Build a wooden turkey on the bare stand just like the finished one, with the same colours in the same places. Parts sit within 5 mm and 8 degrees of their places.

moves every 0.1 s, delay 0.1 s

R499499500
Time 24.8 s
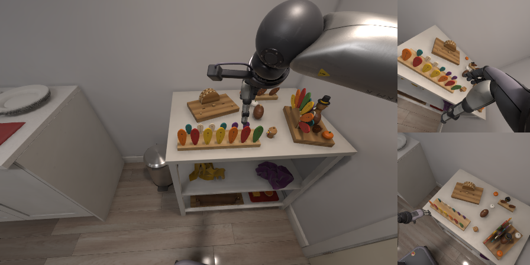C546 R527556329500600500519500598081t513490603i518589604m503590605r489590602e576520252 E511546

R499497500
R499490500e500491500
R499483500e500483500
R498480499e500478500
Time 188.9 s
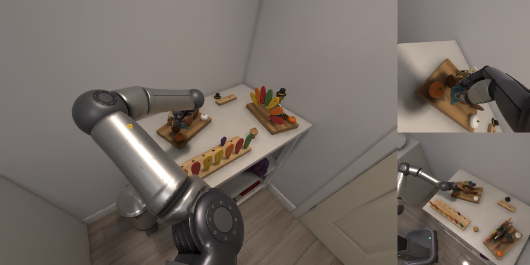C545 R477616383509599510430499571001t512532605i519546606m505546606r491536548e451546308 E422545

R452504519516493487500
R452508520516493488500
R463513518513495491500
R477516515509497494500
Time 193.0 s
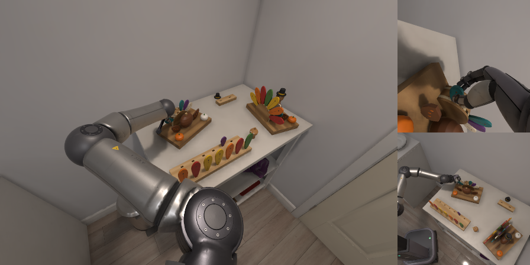C545 R459624399526589539422495563019t512524605i520555606m505555606r491534552e442562304 E422545

hold
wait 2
R500497498
R495490492t501500499e496498492
R494481486499501500500
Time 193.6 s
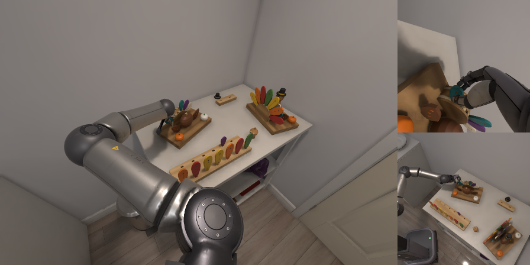C545 R459624399526589539422495563019t512524605i520555606m505555606r491534555e442562304 E422545

R507477479498502502500
R526477475496504503500
R545482476494505505500
R555487479492506506500
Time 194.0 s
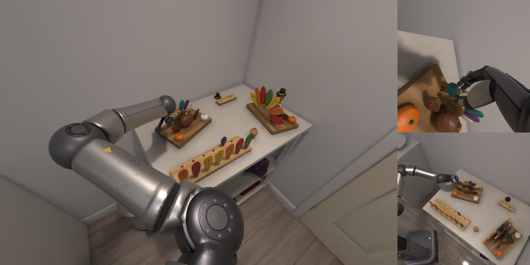C545 R463617392525590535424495565019t513524604i520555606m505555606r491534555e441557300 E422545

R560491481491507507500
R561493482490508507500e523483526
R561495482490508508500e526486529
R561496483490509509500e529489531
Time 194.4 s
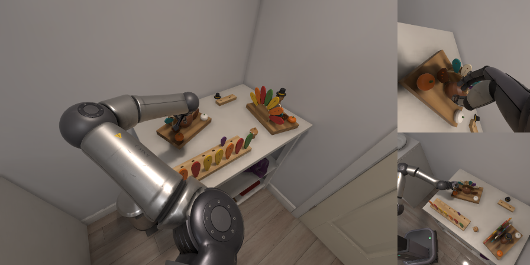C545 R483614385520595523430497572019t513524604i520555606m505555606r491534555e447549305 E422545

R562498484490509509500
R562500484491509509500
R562502484491508508500
R561503484492507508500
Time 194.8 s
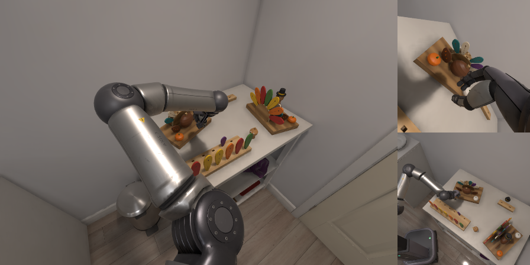C545 R504614380510599510439498579019t513524604i520555606m505555606r491534555e458545316 E422545

R560507485493506507500e545506532
R555511486494506507500e544511530
R540518490
R523521494498503503500
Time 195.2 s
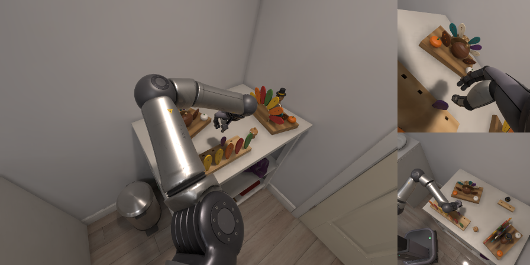C545 R524617374502600501445500584019t513524604i520555606m505555606r491534555e474546328 E422545

R508516497
hold
hold
hold
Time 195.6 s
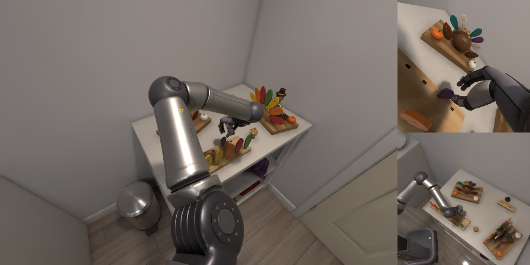C545 R528622373500600500447500585019t513524604i520555606m505555606r491534555e480549332 E422545

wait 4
R499499499
hold
hold
R499510499500499500500
R499520499
R499524499
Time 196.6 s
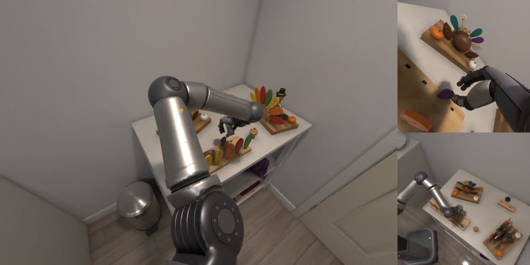C545 R528622373500600500447500585019t513524604i520555606m505555606r491534555e480549332 E422545

R500520499
R500511499
hold
hold
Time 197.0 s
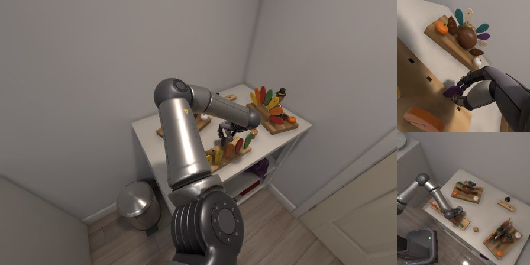C545 R528630373500600500446500584019t513524604i520555606m505555606r491534555e482551333 E422545

hold
Rt500503500i500495499m500495499
Rt500504500i500494499m500494499
Ri500495500m500494500
Rt500503500i500496500m500495500
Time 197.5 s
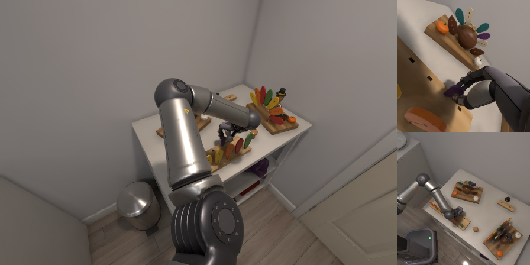C545 R528631373500600500446500584015t513525604i520552605m505553605r491534555e483551333 E422545

Rt500503500i500496500m500495500
Rt500503500i500495500m500495500
R499500499t500504500i500496500m500495500
Rt499500500i500496500m500499500
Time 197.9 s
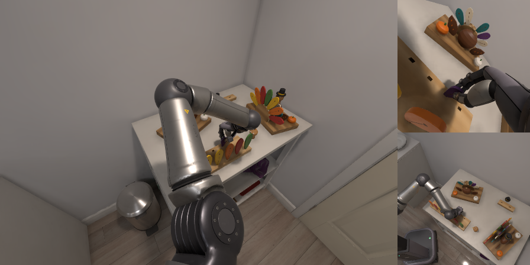C545 R528631373500600500446500584005t513529604i520546605m505546606r491534555e483551333 E422545

Rt500506498i499498499m500498498r500500499
Rt501512496i499496498m499495497r500500498
Rt502517494i498495497m499493496r500500497
Rt502515494
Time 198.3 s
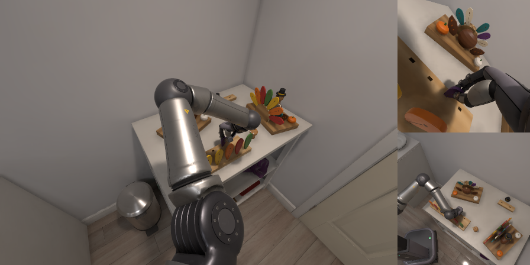C545 R528631373500600500446500584003t513530604i520545605m505545605r491534555e483551333 E422545

R500497499i498493497m500492496r500500498
R500488499i499492497r500500498
R498477500500499499500t501514495m499492496r500500498
R490469504501498499500r500500498
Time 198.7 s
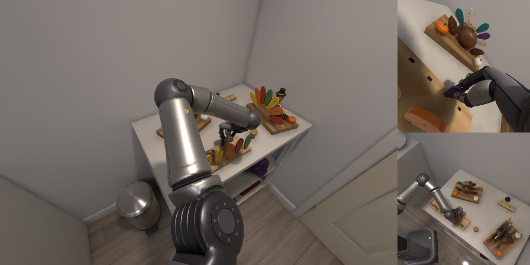C545 R528631373500600500446500584001t513531604i519545605m506544605r491534552e482551333 E422545

R479465511501497498500
R466466518502496498500r500501498
R455469525503494497500e470491481
R449473528503492497500e470495481
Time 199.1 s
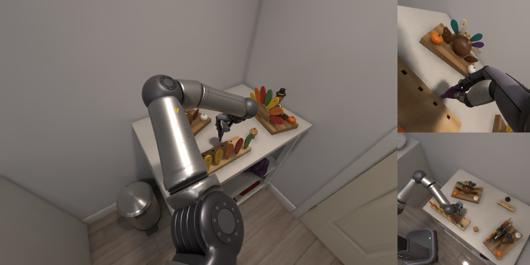C545 R522619377502600501443500582001t513531604i520545605m505544605r491534549e476547329 E422545

R447475530504492496500r500501499e472498482
R446477530504491496500e476499484
R446479530504491496500e479501486
R445481530504491497500r500501499e483503489
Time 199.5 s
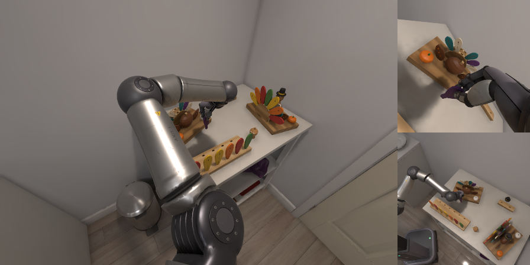C545 R507610386506600505437500577001t513531604i520545605m505544605r491535548e466545322 E422545

R445482531505491497500e487505493
R445484532505491497500e490507496
R446486532505492498500e493509499
R448492532504493498500e497513504
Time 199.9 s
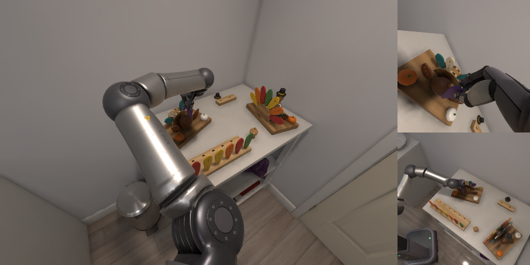C545 R485603399509599511427499569001t513531604i520545605m505544605r491536547e460546319 E422545

R454499530504494499500e500515507
R469509522
R486516513
R497514504
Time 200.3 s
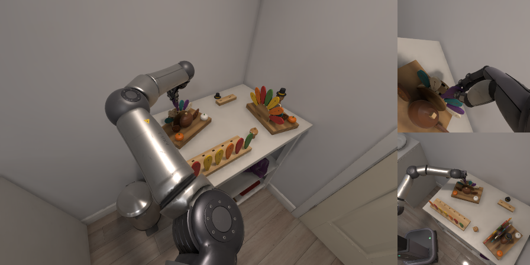C545 R469603410511598516422498563001t513531604i520545605m505544605r491536547e460551321 E422545

R501507501501500500500
hold
hold
hold
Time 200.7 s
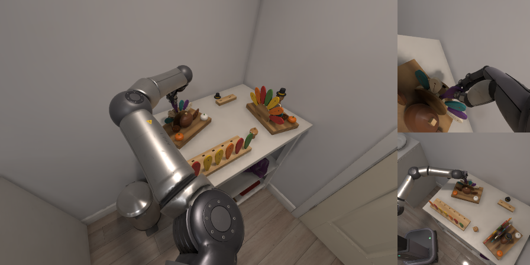C545 R468607411510598517422497563001t513531604i520545605m505544605r491536547e460553322 E422545

hold
hold
R501498498
hold
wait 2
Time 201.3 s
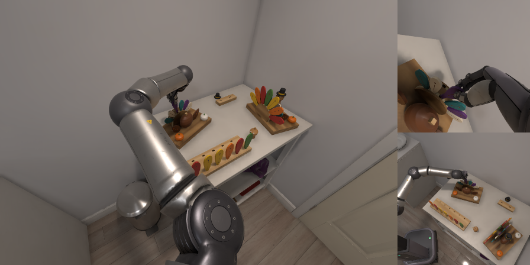C545 R468606411511598517422497563001t513531604i520545605m505544605r491536547e460553322 E422545

R500500499499497499500
R500501500498495498500
R500502500499495498500
R501503500
R500504500
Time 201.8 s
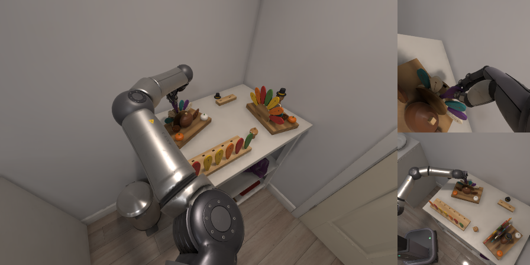C545 R468607411511598516420499560001t513531604i520545605m505544605r491536547e461553323 E422545

R501505500
R501507500
R502509500
R501510501
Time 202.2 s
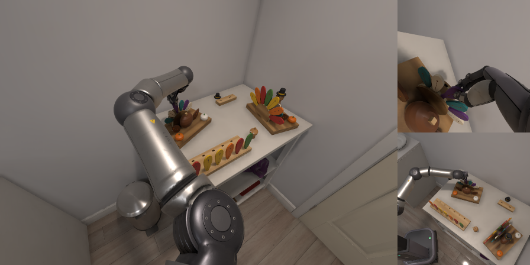C545 R469609412512598516419500559001t513531604i520545605m505544605r491536547e462554324 E422545

R502510501
R501506500
hold
hold
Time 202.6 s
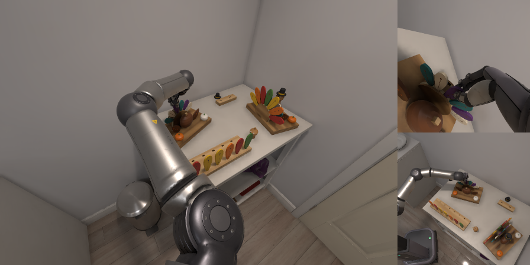C545 R469612413512598516419500559001t513531604i520545605m505544605r491536547e462555324 E422545

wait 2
Rt501511497i498494498m500495498
Rt500504499i499498499m500498499
Rt500499500i500501500m500501500
Rt500498500i501502500m500502500
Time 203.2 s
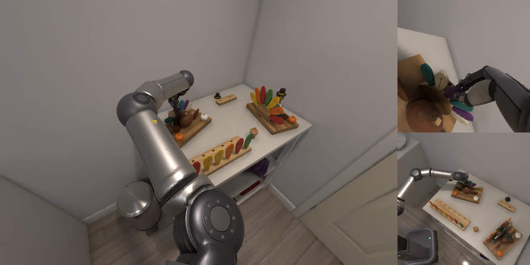C545 R469613413512598516419500559002t513530604i520545605m505545605r491536547e462555324 E422545

Rt500497500i500503500m500503500
Rt500496500i500504500m500504500
Rt500495500i500507500m500508500r500499504
Rt500497500i500506500
Rr500499504
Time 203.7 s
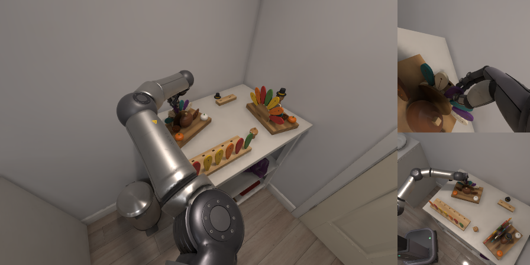C545 R469613413512598516419500559013t512525604i520550605m505550605r491536548e462555324 E422545

Ri500502500r500499504
Rr500499504
hold
R500498499
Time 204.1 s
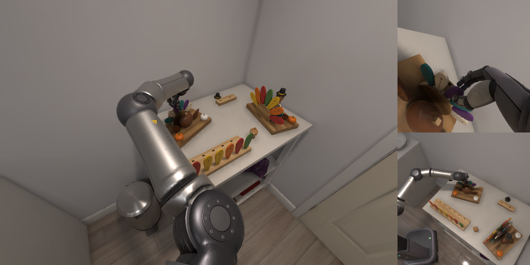C545 R469613413512598516419500559018t512524604i520554605m505554605r491534553e462555324 E422545

R499491498r500500501
R498482496e498496498
R497477495
R498477495
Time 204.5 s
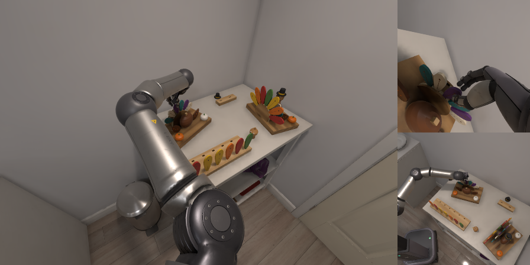C545 R469611412512598516419500559018t512524604i520555605m505554605r491534555e462554324 E422545

R498484496
hold
hold
hold
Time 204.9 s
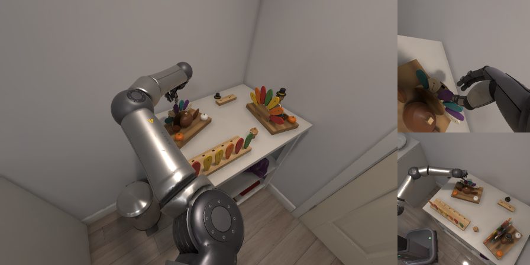C545 R468605411512598517419500559018t512524604i520555605m505554605r491534555e461552322 E422545

R514500497500502500500t500496500i500504500m500505500
R528501494500505500500t500487500i500513500m500513500
R545500491500509500500t500481500i500519500m500519500e506496503
R555498490500511500500e508496504
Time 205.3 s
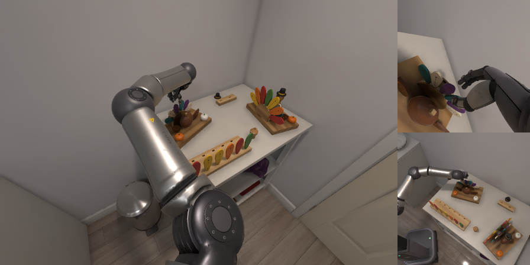C545 R474605410512598516421500562034t512516605i520563605m505563606r491534555e462551323 E422545

R561497489500514499500e510497506
R562495489501515499500i500503500e512495506
R562495489501517499500e513496507
R562495488501517499500e514498508
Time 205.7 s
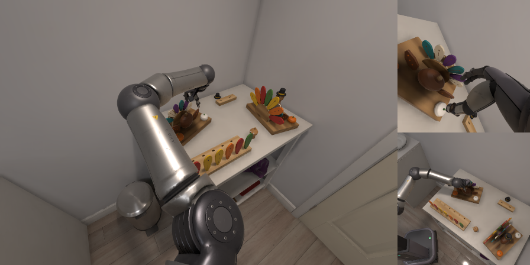C545 R495604407515598514433500574058t512504604i520575605m505574605r491534555e465550324 E422545

R562497488500518499500e516500510
R562498489500519499500e518502511
R562501489500519499500e519504512
R562503489500519499500
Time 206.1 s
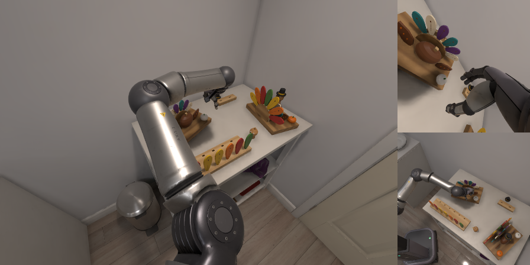C545 R517603403519598511451500587058t512504604i520575605m505574605r491534555e470549327 E422545

R561507489500519499500
R561510489500519499500
R560514489501518498500
R559518489501518498500e528515514
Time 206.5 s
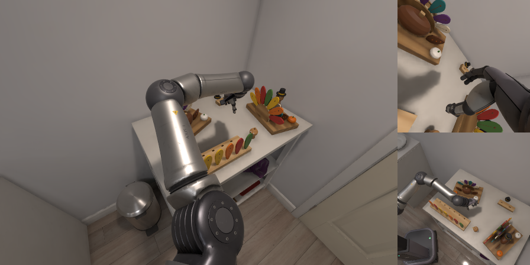C545 R538606400521598506472500596058t512504604i520575605m505574605r491534555e478551332 E422545

R557522490500517498500e530518514
R555525490500516499500
R552530491500514499500
R547533491500512499500
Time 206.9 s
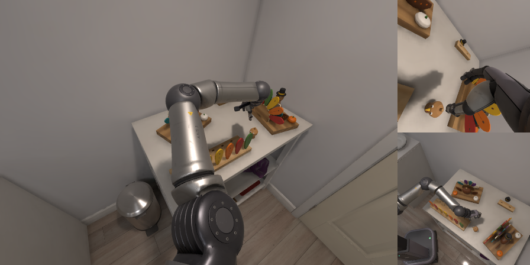C545 R556613397524597502490500599058t512504604i520575605m505574605r491534555e488556336 E422545

R533533493500508499500
R518528496501505499500
R505518498
R500508499
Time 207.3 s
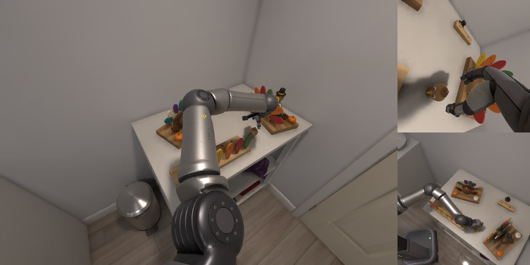C545 R570624394524597499501501600058t512504604i520575605m505574605r491534555e497561339 E422545

R499502499500500500500
hold
hold
hold
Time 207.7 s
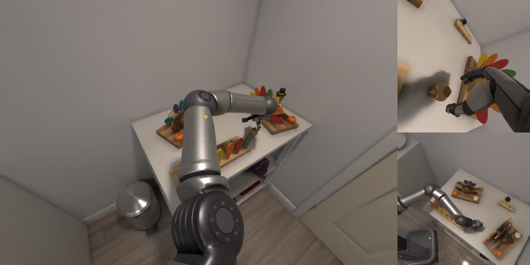C545 R570627394524597499502500600058t512504604i520575605m505574605r491534555e498562339 E422545

hold
R498498499
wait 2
R498499499
hold
R499499499
hold
R500502498500502500500
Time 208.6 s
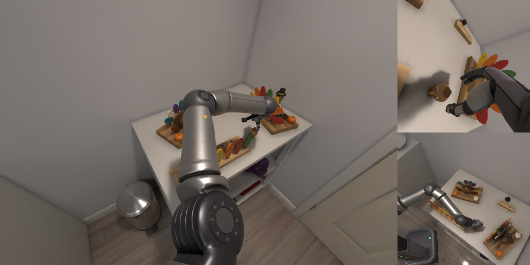C545 R570627394524597499502500600058t512504604i520575605m505574605r491534555e498562339 E422545

R499509497500505500500
R499518496500506500500
R499526497
R499527498
